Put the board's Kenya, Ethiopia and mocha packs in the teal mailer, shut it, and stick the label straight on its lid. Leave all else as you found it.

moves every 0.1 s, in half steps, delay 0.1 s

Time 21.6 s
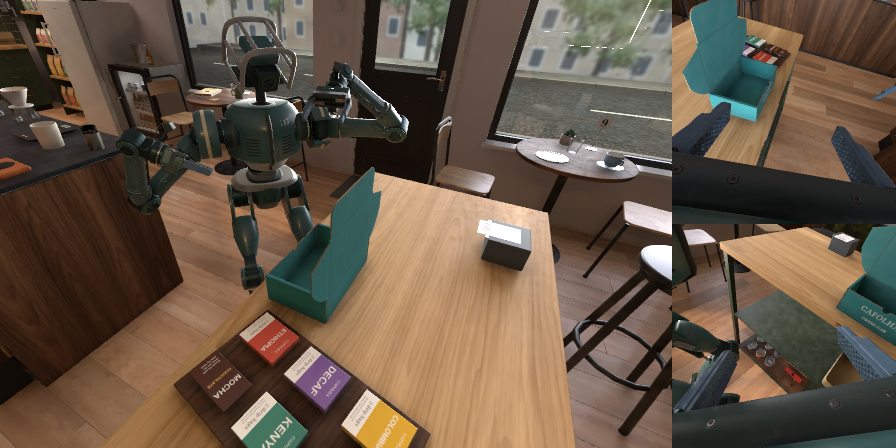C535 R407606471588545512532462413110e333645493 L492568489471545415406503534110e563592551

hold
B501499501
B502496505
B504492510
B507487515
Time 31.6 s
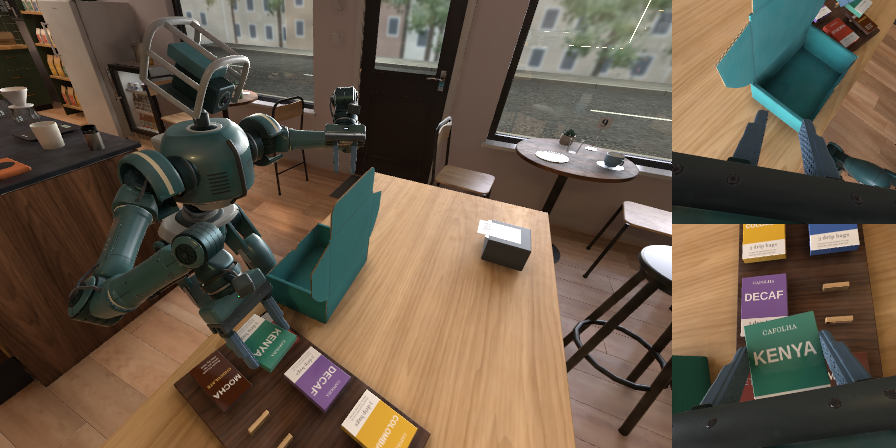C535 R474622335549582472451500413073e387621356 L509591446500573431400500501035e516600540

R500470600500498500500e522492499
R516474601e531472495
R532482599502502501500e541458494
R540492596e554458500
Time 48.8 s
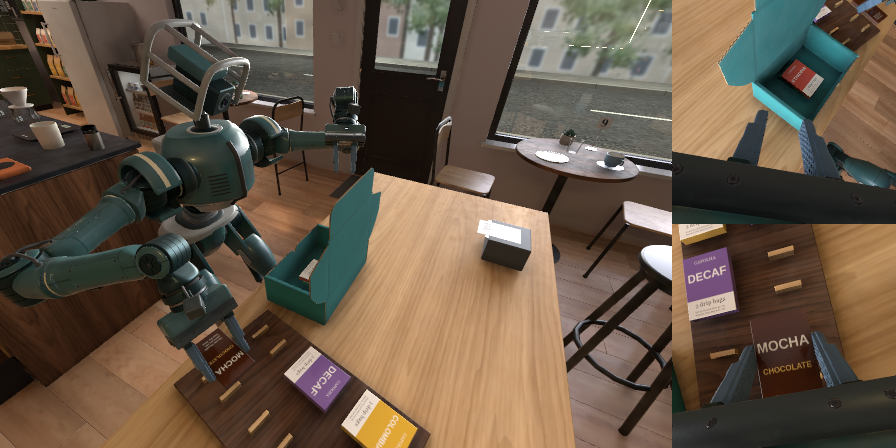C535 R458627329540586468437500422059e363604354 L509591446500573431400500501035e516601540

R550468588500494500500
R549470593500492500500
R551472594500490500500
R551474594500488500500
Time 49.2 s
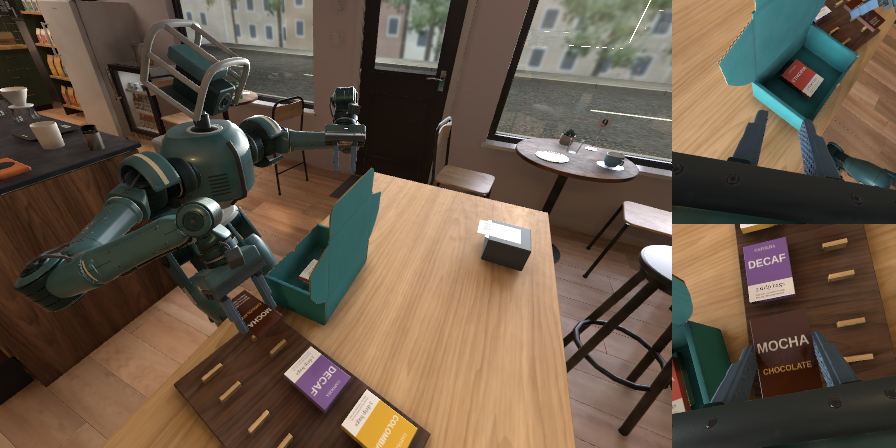C535 R468620348542586470441500419059e376604352 L509591446500573431400500501035e516601540

R550476595498486499500
R552482596499486497500
R553492598501486498500
R553500598500490500500e580492518
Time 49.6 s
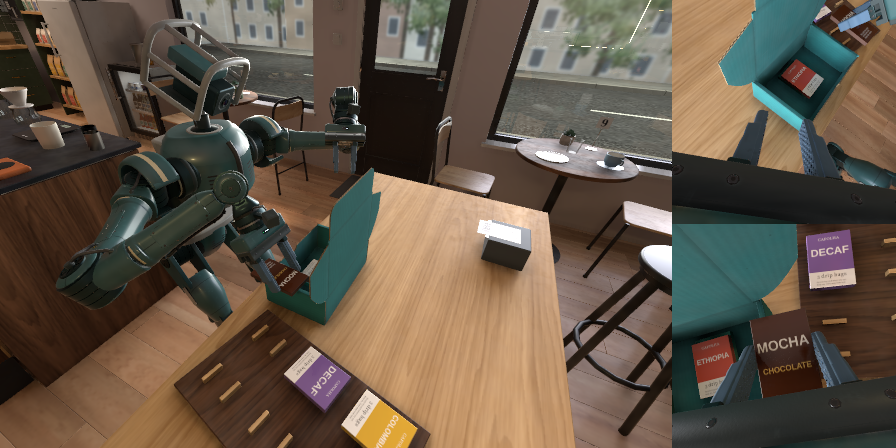C535 R480616369546585473450500414059e393604353 L509591446500573431400500501035e516601540

R553502595500494500500
R554502593500496500500
R551506587500496500500
R540504566
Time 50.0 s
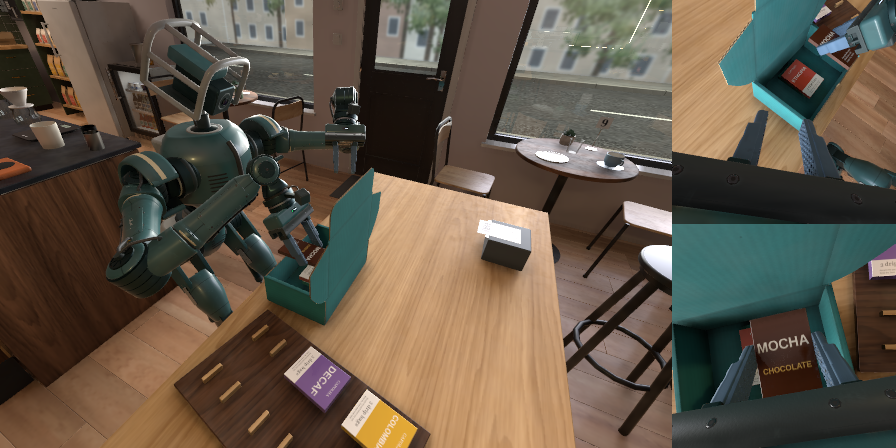C535 R492616389546585475454499411059e412602358 L509591446500573431400500501035e516601540

R525502543
R512500519
R503500507
hold
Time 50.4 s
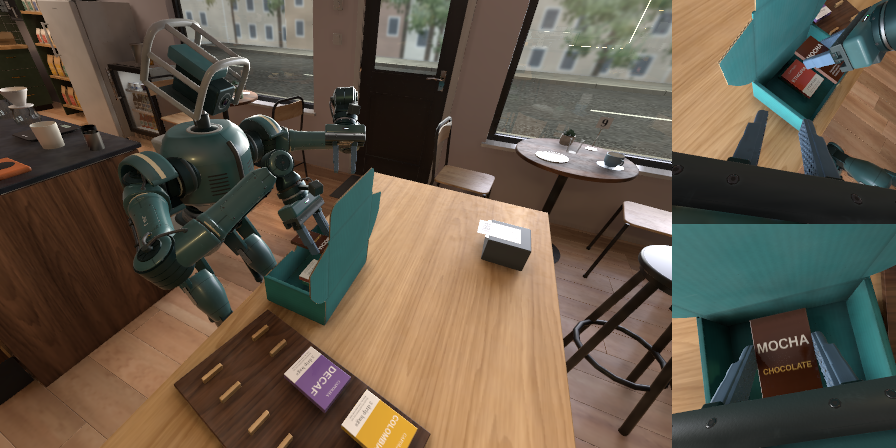C535 R497617397547585475454500411059e421601363 L509591446500573431400500501035e516601540

R500500500
R501502498
R501510498
R502524497
R508546495502500501500
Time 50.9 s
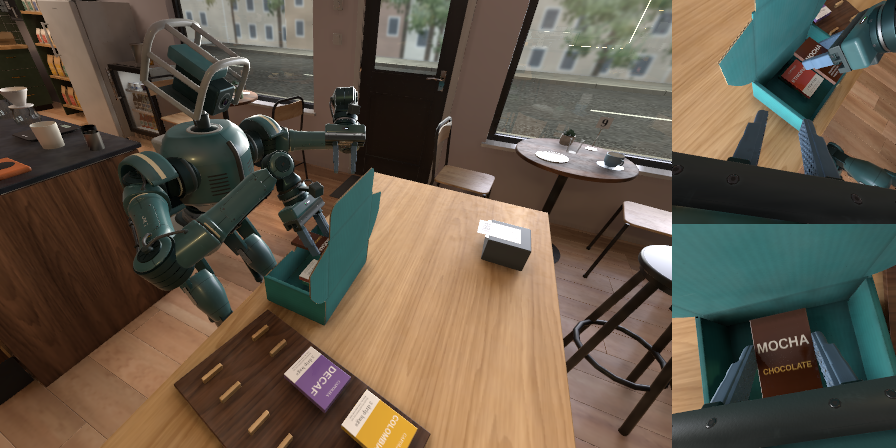C535 R497618397547585476454500411059e421602363 L509591446500573431400500501035e516601540

R510564495
R509566494501500503500
R506558494
R505546496
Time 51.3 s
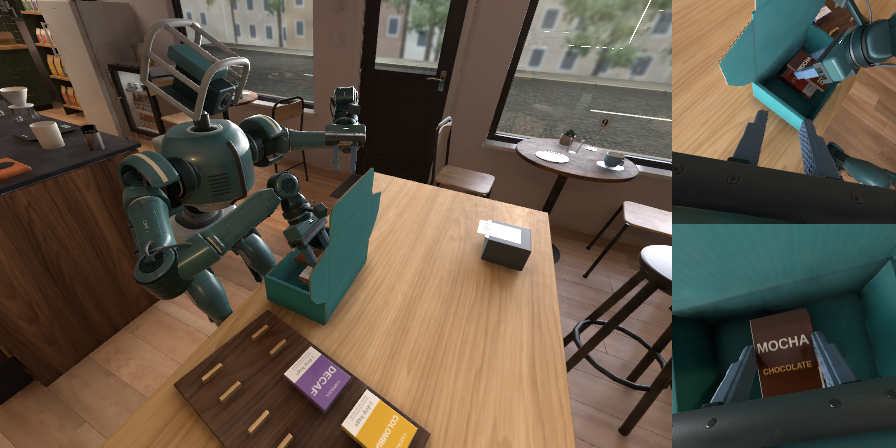C535 R499631396546586476454500411059e419608363 L509591446500573431400500501035e516601540

R503534499
R503520499
R500514500500500500517
hold
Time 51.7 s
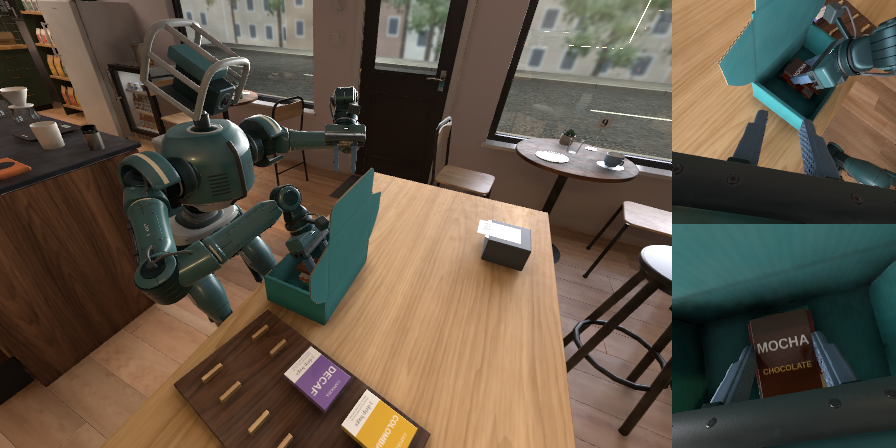C535 R499638395546586476454500411059e418612363 L509591446500573431400500501035e516601540

hold
hold
hold
hold
R500486500 L507500500503504499500
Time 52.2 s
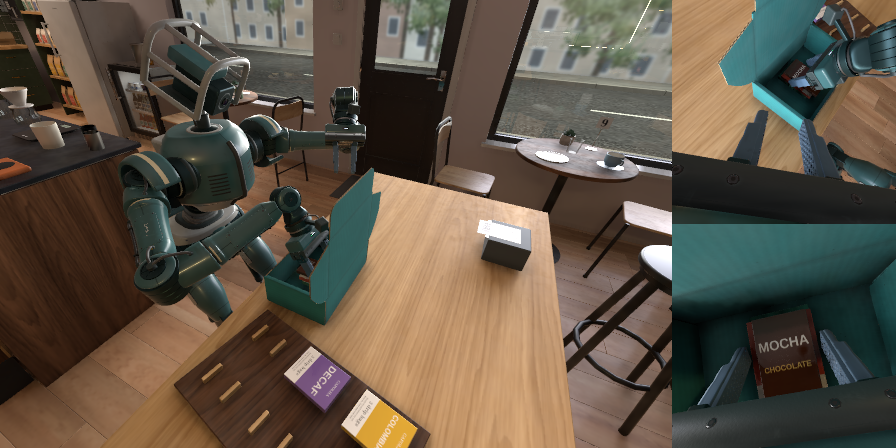C535 R499639395546586476454500411076e418612363 L509591446500573431400500501035e516601540

R500470500 L514498499505510496500
R493448503 L524496498509518494500
R485432505 L534494497512526491500
R480424502500494500500 L540494496513530489500
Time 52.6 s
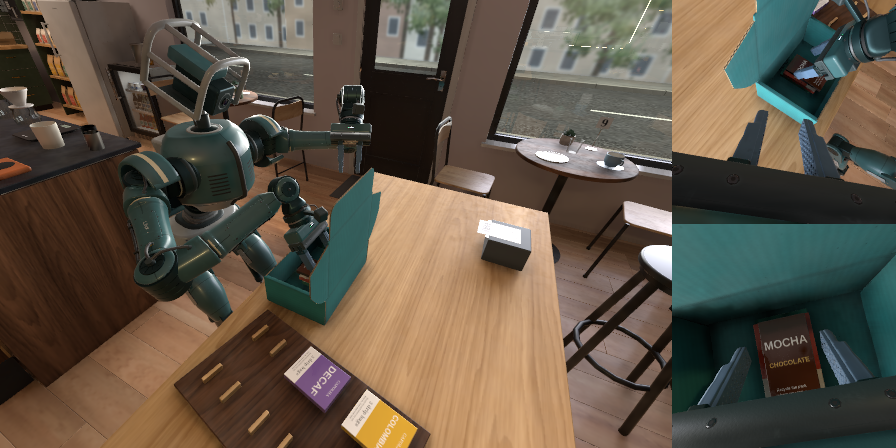C535 R498630396546586476454500411076e419609363 L513590446495576435401503511035e516600538

R475430494500488500494 L544496494514530488500
R475444476498478499500 L547500484513528489500
R478460459497470501493 L550502474512524491500
R482468449497464501500 L552508461510518492500
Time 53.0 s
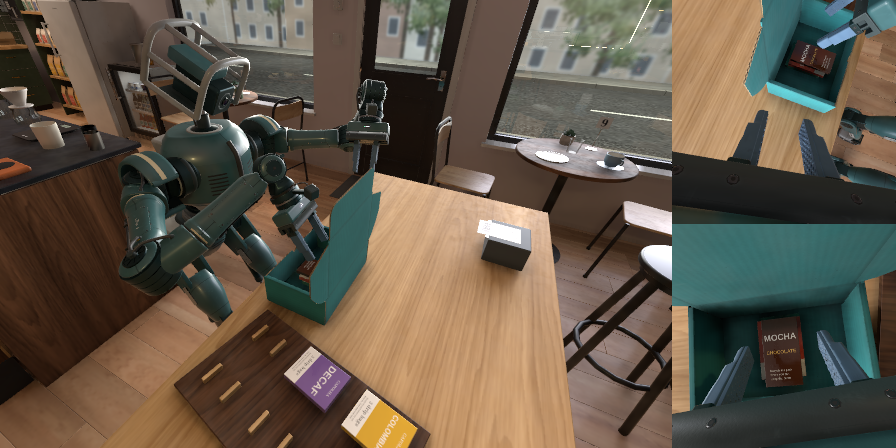C535 R493616393549585481466499406066e416603360 L523590443488583445406509533035e517595529

R484470449497464498495 L549510453507514492500
R484470449497464498500 L538508460505508496500
R482470449497464501496 L525506473502504497500
R482470449497464501500
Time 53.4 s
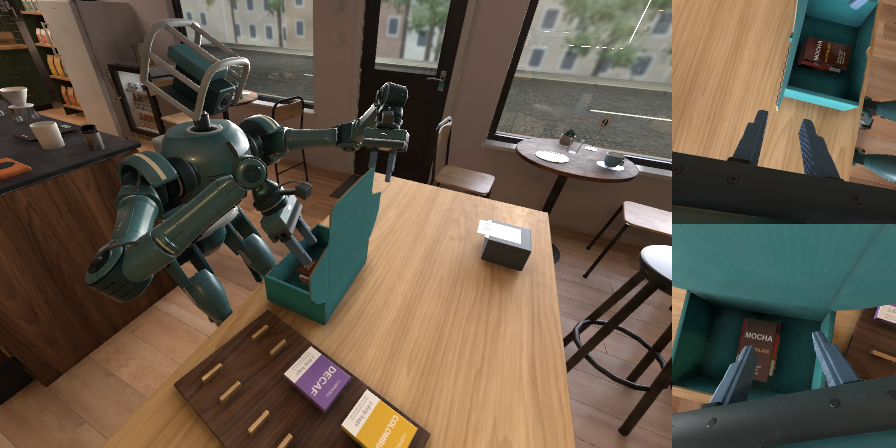C535 R489610381552585494493497400057e404602356 L532591435486586451410510542035e516590517

R482470449497464498496 L505500496
R482470449497464498500
R482470449496462500495 L498500499500500500500
R480470448496462500500
